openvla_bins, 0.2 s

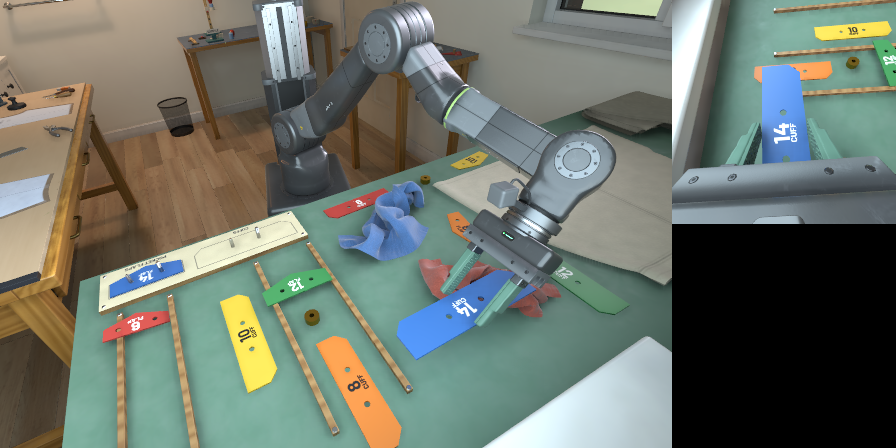R 183 109 505, -53 82 23, -47 -51 72, 57. Base. Camera 1302, -8 -79 -61

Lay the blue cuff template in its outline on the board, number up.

96 115 145 128 128 128 114 128 128 128
